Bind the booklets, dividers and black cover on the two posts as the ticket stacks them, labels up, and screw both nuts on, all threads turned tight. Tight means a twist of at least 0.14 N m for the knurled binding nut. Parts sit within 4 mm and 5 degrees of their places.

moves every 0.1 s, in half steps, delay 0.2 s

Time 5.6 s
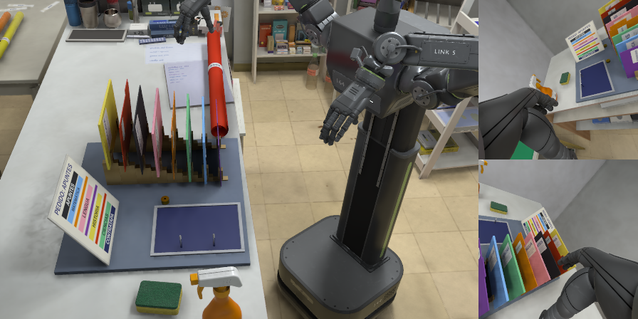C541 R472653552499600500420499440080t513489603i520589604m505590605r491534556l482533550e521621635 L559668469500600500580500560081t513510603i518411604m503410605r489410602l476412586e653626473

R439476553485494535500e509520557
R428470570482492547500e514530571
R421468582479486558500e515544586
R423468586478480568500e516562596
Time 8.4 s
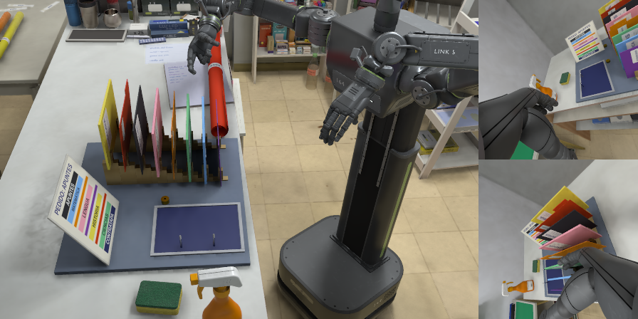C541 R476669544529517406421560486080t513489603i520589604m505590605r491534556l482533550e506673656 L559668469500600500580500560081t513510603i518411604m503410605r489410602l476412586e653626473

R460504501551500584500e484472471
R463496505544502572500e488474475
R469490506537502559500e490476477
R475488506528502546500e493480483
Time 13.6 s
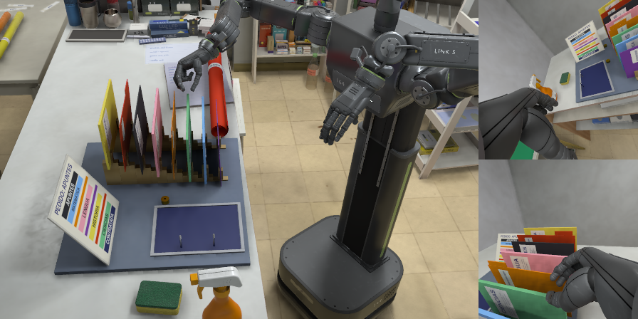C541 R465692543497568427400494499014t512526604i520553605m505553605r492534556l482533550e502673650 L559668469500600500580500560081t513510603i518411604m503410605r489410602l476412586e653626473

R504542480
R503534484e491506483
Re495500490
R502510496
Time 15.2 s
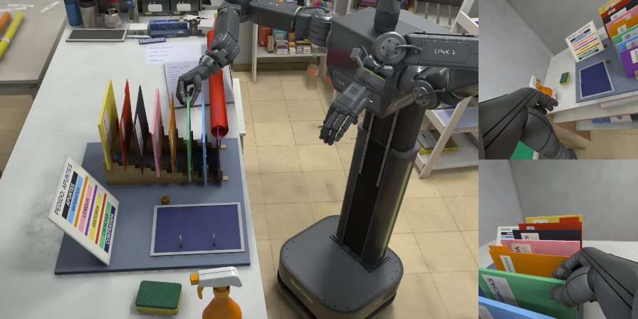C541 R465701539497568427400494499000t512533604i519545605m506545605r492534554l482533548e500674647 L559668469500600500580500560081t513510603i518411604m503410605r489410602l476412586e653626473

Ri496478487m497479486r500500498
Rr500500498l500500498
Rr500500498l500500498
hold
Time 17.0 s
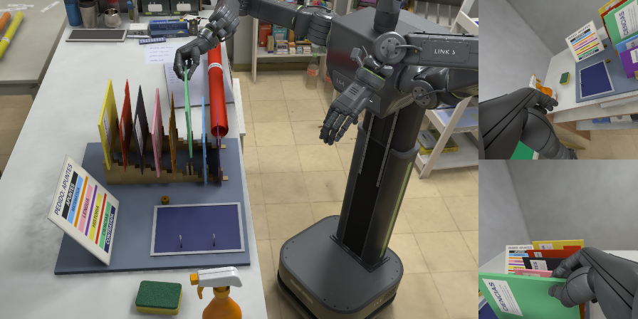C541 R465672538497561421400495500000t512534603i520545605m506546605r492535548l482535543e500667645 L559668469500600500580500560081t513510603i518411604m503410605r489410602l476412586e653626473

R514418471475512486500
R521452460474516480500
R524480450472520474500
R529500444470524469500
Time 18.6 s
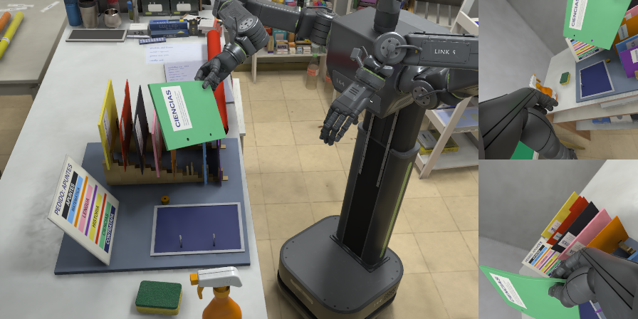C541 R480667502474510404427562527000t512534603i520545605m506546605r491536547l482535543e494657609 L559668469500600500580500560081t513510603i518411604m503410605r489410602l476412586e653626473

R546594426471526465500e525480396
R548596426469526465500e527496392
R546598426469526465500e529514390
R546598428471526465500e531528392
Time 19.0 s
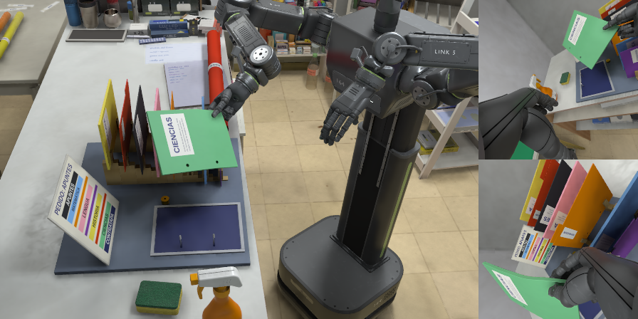C541 R487681490461501408444579525000t512533603i520545605m506546605r491536547l482535543e498653593 L559668469500600500580500560081t513510603i518411604m503410605r489410602l476412586e653626473

R542598431471526467500e535536396
R535594441472524470500e529548414
R526592454474520472500
R512590471478518476500
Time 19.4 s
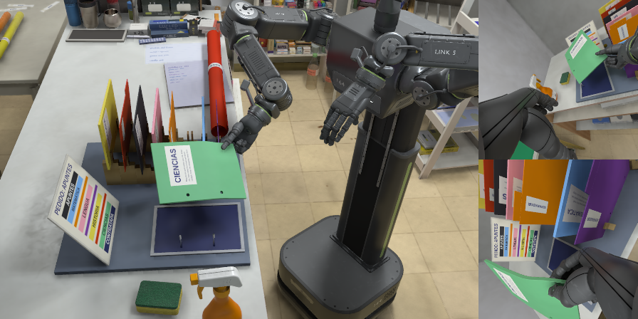C541 R493697478448495415462591518000t512533603i520545605m506546605r491536547l482535543e503658576 L559668469500600500580500560081t513510603i518411604m503410605r489410602l476412586e653626473

R499586486482514478500
R492578495485512483500
R490568499487510485500
R492552501491508489500
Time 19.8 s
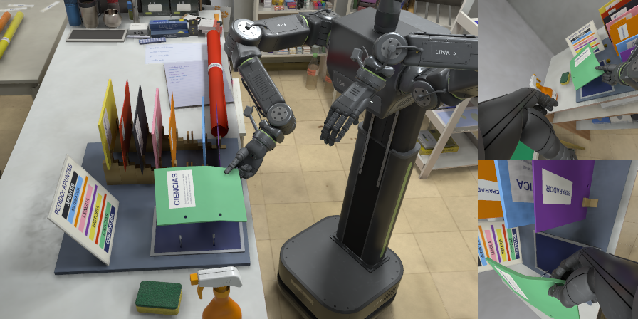C541 R494711474440493421475596510000t512533604i520545605m506546605r491536547l482535543e504669570 L559668469500600500580500560081t513510603i518411604m503410605r489410602l476412586e653626473

R494536502493506493500
R498520504
hold
R500502504
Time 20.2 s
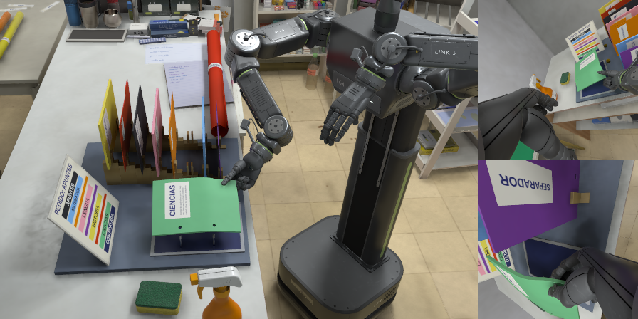C541 R492718474436493423480598507000t512533604i520545605m506546605r491536547l482535543e504675570 L559668469500600500580500560081t513510603i518411604m503410605r489410602l476412586e653626473

hold
hold
hold
hold
hold
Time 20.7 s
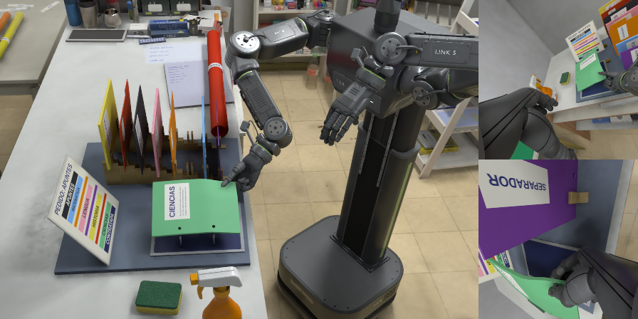C541 R492719474436493423480598507000t512533604i520545605m506546605r491536547l482535543e504675570 L559668469500600500580500560081t513510603i518411604m503410605r489410602l476412586e653626473

R500496506
hold
hold
R500498504
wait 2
R502508502500502500500
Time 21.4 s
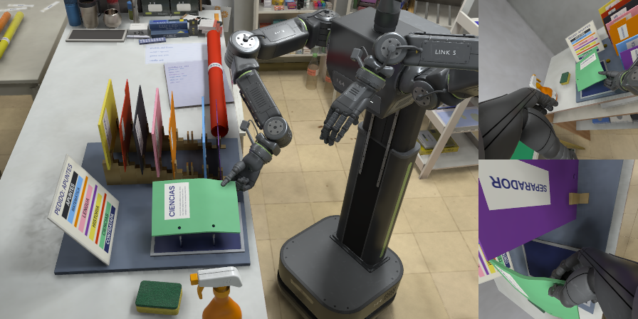C541 R492719474436493423480598507000t512533604i520545605m506546605r491536547l482535543e504675570 L559668469500600500580500560081t513510603i518411604m503410605r489410602l476412586e653626473

R506516502
R506522502498504500500e507510489
R504524502498502500500
R502524502
R502522502
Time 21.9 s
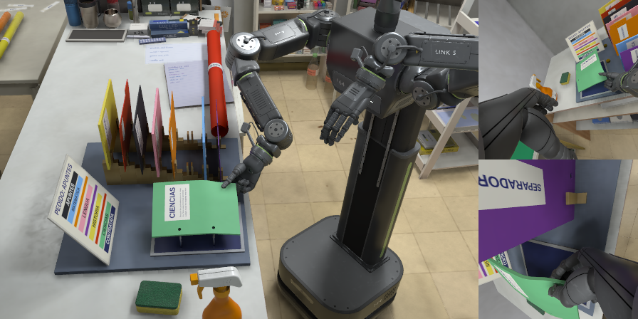C541 R493721474435493424481598507000t512533604i520545605m506546605r491536547l482535543e505676569 L559668469500600500580500560081t513510603i518411604m503410605r489410602l476412586e653626473

R502522504
R502520504500500500500
R502520504502500498500
R502518502504502496500
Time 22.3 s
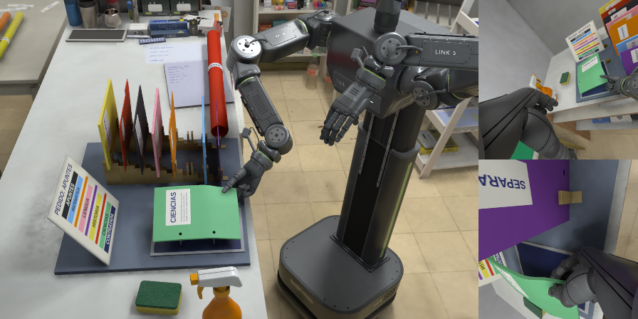C541 R493725474435493424481598507000t512533604i520545605m506546605r491536547l482535543e505679568 L559668469500600500580500560081t513510603i518411604m503410605r489410602l476412586e653626473

R502512502
hold
hold
hold
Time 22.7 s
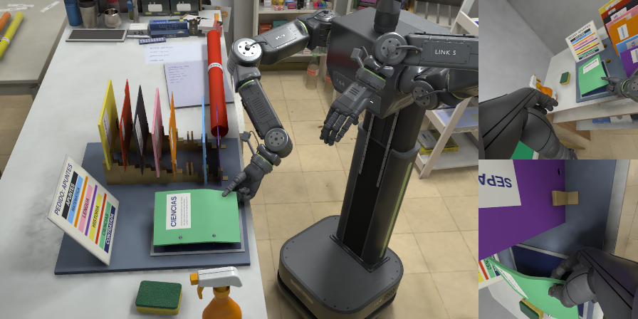C541 R493728474434495425482598509000t512533604i520545605m506546605r491536547l482535543e506680567 L559668469500600500580500560081t513510603i518411604m503410605r489410602l476412586e653626473

hold
R500500504502500498500t503523489i497488494m499489494
R500502502506500495500t501500500i500499500m500499500
R498504502515500487500t500499500i500501500m499501500
R498508500524500480500t500500499i500502500m499502500
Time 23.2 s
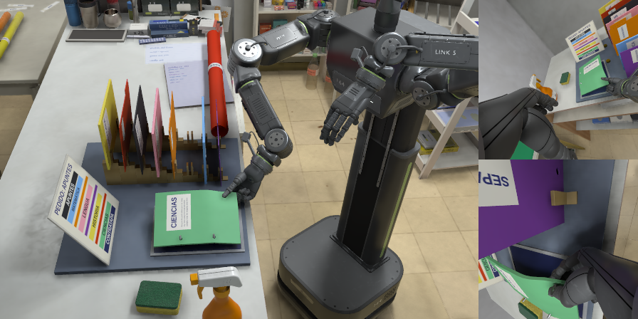C541 R493728474434496425483598510000t513532604i521545605m508546605r491536547l482535543e506680567 L559668469500600500580500560081t513510603i518411604m503410605r489410602l476412586e653626473

R498508502530500474500t499500499i500503500m500503500
R500506502535500471500t500499499i500503500m500503500
R504506504535500469500t500495500i500506500m499506500r500499503l500500502
R508504505533500471500t500496501i499506500l500499503
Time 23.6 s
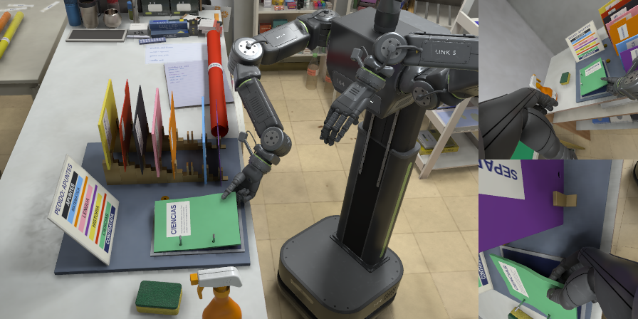C541 R493730474435513426494597523006t513530604i521548605m507548605r491536547l482535543e507678566 L559668469500600500580500560081t513510603i518411604m503410605r489410602l476412586e653626473

R513502509524498476500r501498504l500498505
R519502516517498483500i499501500m499502501r500499504
R526500524i500499500r500500503l500500502
R532498531r500501503l501500501e493486509
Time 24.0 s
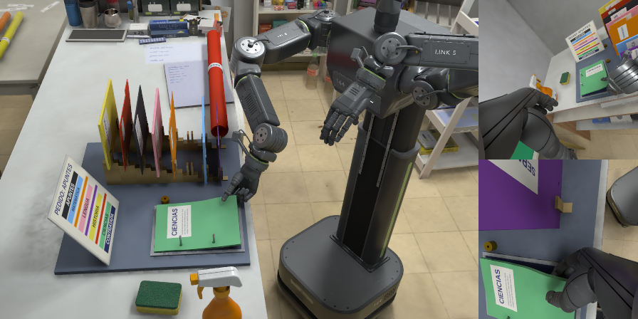C541 R494732474438535429508592539016t513526604i520555605m506553605r492534551l481533547e508677564 L559668469500600500580500560081t513510603i518411604m503410605r489410602l476412586e653626473

R528488530504498500500i500498500r500500502l501500501
R520476526506494504500
R514454525509488511500r500500501l500500501
R512434529513482517500r500500501l500500501e497434516
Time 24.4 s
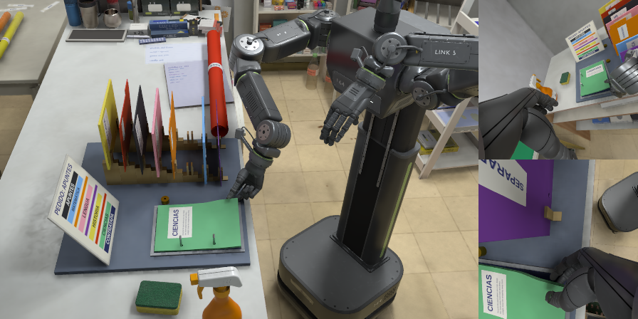C541 R498732478440539430509590542015t513526605i520553606m505554606r492534554l482533549e507674566 L559668469500600500580500560081t513510603i518411604m503410605r489410602l476412586e653626473

R515412535516474521500m501499499e505398518
R517396541518468526500e510380525
R518386548520466528500e519368532
R516382549522466530500e523374540
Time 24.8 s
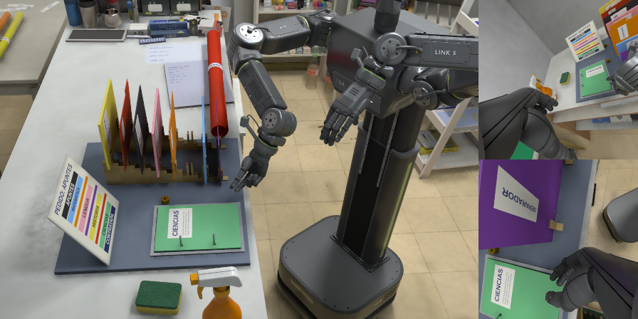C541 R500721482444538426496587548015t513526605i520553606m505553605r492534555l482533550e506660569 L559668469500600500580500560081t513510603i518411604m503410605r489410602l476412586e653626473

R506382551522466530500e520392548
R494386552522466530500e515408559
R471392556522468528500e516412572
R449400560520468528500e509424581
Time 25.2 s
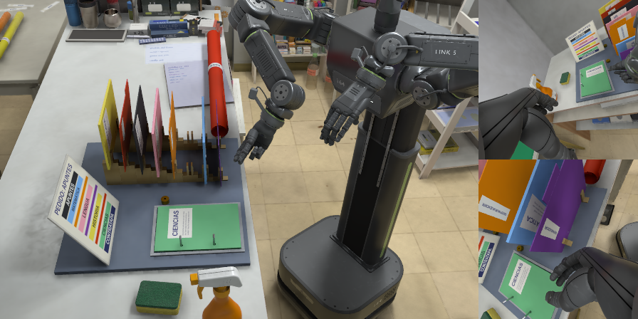C541 R503703490453539421473579555014t513526605i520553606m506553605r492534555l482533550e509642577 L559668469500600500580500560081t513510603i518411604m503410605r489410602l476412586e653626473

R427406564520470526500e498444592
R410412567518470526500e490464600
R398420568518470526500e482484601
R392428569518470526500e476502602
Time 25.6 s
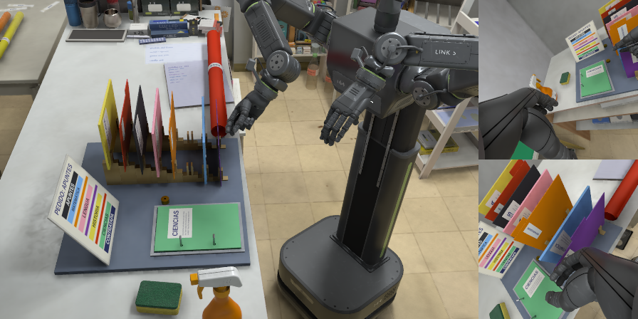C541 R495687498461541418452567556014t513526605i520553606m506553605r492534555l482533550e510631591 L559668469500600500580500560081t513510603i518411604m503410605r489410602l476412586e653626473

R388440571520470528500
R384452575520470528500
R379464576520468530500
R377474578520466530500
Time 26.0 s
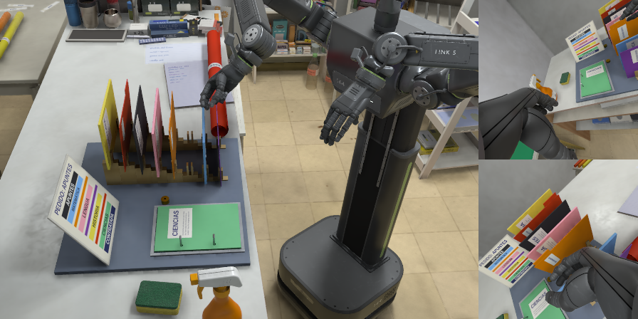C541 R478676509470545416434553553014t513526605i520553606m506553605r492534555l482533550e506632608 L559668469500600500580500560081t513510603i518411604m503410605r489410602l476412586e653626473

R377482578522466530500
R375484580522466530500e480552575
R375486580522466530500e483550565
R375486580521466532500
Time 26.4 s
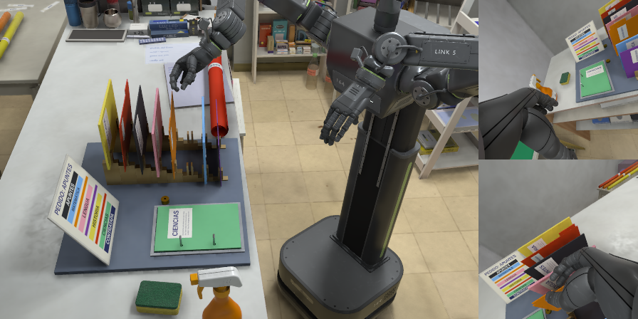C541 R458672521478551417418536544014t513526605i520553606m506553605r492534555l482533550e503638622 L559668469500600500580500560081t513510603i518411604m503410605r489410602l476412586e653626473

R382490575521466532500
R392498567521466532500
R409508557519466532500
R426520546519466532500
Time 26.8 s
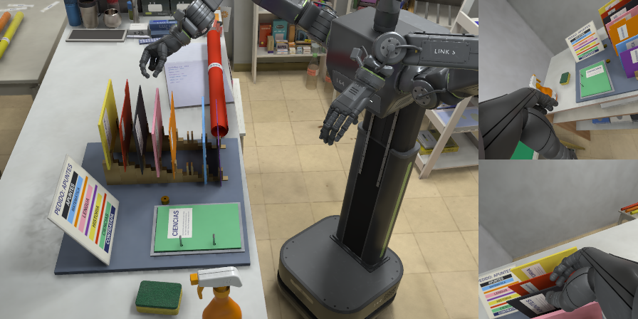C541 R438670533485557420406517530014t513526605i520553606m506553605r492534555l482533550e501645630 L559668469500600500580500560081t513510603i518411604m503410605r489410602l476412586e653626473

R445528536520468530500
R462532525518472526500
R475528516514478519500
R485520511509484515500
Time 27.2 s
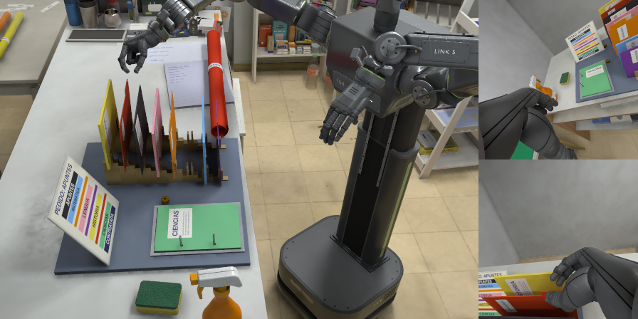C541 R426674540490564424401499512014t513526605i520553606m506553605r492534555l482533550e499650632 L559668469500600500580500560081t513510603i518411604m503410605r489410602l476412586e653626473

hold
hold
hold
hold
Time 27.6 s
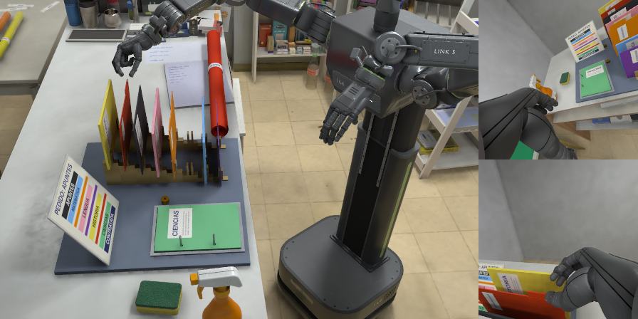C541 R424678542491567427400491503014t513526605i520553606m506553605r492534555l482533550e499652632 L559668469500600500580500560081t513510603i518411604m503410605r489410602l476412586e653626473

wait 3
R504500498
hold
hold
R504498498
hold
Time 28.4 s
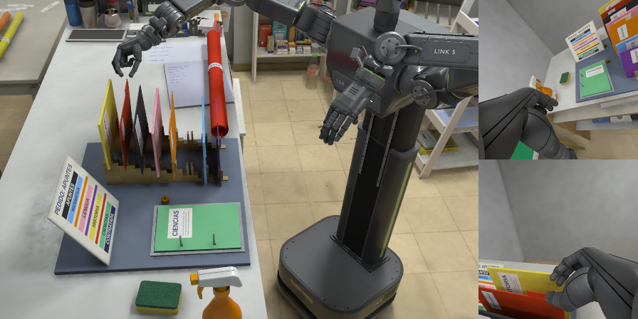C541 R424678542491567427400491503014t513526605i520553606m506553605r492534555l482533550e499652632 L559668469500600500580500560081t513510603i518411604m503410605r489410602l476412586e653626473

R504498500
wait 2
R504504498
R504512494
R505526488e491518489
R503536482
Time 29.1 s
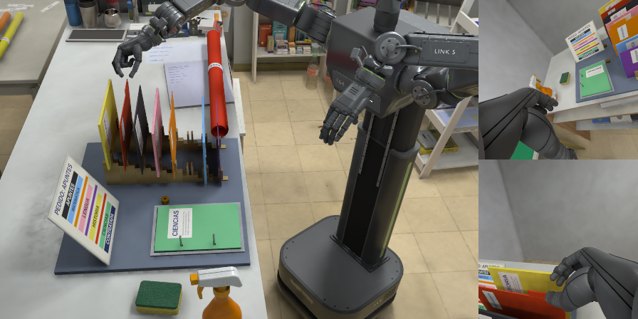C541 R424678541491567427401491503014t513526605i520553606m506553605r492534555l482533550e498653632 L559668469500600500580500560081t513510603i518411604m503410605r489410602l476412586e653626473

R504544478
R504546478
R506540480
R505530486
